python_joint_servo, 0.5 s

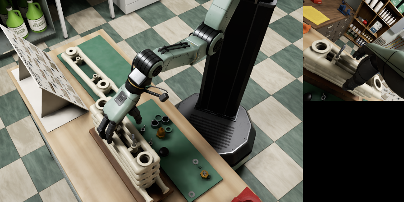R joints 20 29 88 -8 -80 12, 712 -239 195, 0 1 -100, 84 -55 0, 105, tips 20 -6 149, 31 117 150, 8 118 150, -13 48 79. Torso joints 792. Base. Camera 1227 77 1126, -56 -23 -79, -38 93 0
arm.servo_j([0.350, 0.500, 1.529, -0.134, -1.397, 0.211])
arm.gripper.move(0.105)
arm.move_thumb(0.020, -0.006, 0.149)
arm.move_index(0.031, 0.117, 0.150)
arm.move_middle(0.008, 0.118, 0.150)
arm.move_ring(-0.013, 0.048, 0.079)
torso.move(0.792)
base.move(0.000, 0.000, 0.000)

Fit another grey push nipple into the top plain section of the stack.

arm.servo_j([0.301, 0.464, 1.712, -0.247, -1.563, 0.345])
arm.gripper.move(0.076)
arm.move_thumb(0.019, 0.009, 0.149)
arm.move_index(0.031, 0.101, 0.150)
arm.move_middle(0.008, 0.102, 0.150)
arm.move_ring(-0.014, 0.048, 0.079)
